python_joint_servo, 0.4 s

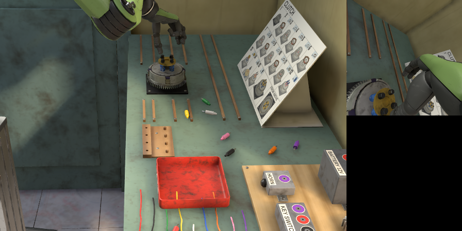R joints -7 43 97 -70 44, 412 -509 142, -16 -31 -94, 80 -60 6, 80, tips 15 -2 124, 24 92 125, 7 95 125, -10 40 66. Torso joints 917. Base. Camera -1110 -671 814, 85 8 -53, 11 -99 3
arm.servo_j([-0.128, 0.742, 1.685, -1.227, 0.767])
arm.gripper.move(0.080)
arm.move_thumb(0.015, -0.002, 0.124)
arm.move_index(0.024, 0.092, 0.125)
arm.move_middle(0.007, 0.095, 0.125)
arm.move_ring(-0.010, 0.040, 0.066)
torso.move(0.917)
base.move(0.000, 0.000, 0.000)

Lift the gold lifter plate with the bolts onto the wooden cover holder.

arm.servo_j([-0.086, 0.716, 1.662, -1.381, 1.121])
arm.gripper.move(0.072)
arm.move_thumb(0.015, 0.004, 0.125)
arm.move_index(0.024, 0.090, 0.126)
arm.move_middle(0.006, 0.090, 0.125)
arm.move_ring(-0.010, 0.040, 0.065)
